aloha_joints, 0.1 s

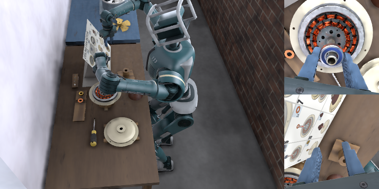R joints 112 60 -103 109 -78 91 -91, 427 -277 230, 1 1 -100, -66 -75 -1, 36. L joints 114 19 -114 102 -69 70 -47, 418 36 177, -1 -2 -100, -85 53 0, 38. Torso joints 350. Base. Camera 158 1118 1371, 1 -64 -76, -100 -6 3
[1.983, 0.325, -1.994, 1.774, -1.205, 1.217, -0.827, 0.35, 1.947, 1.052, -1.799, 1.908, -1.362, 1.593, -1.586, 0.33, 0.350, 0.000, 0.000, 0.000]

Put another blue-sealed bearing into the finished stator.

[1.974, 0.324, -1.999, 1.775, -1.215, 1.208, -0.824, 0.00, 1.947, 1.053, -1.799, 1.908, -1.362, 1.593, -1.586, 0.33, 0.350, 0.000, 0.000, 0.000]
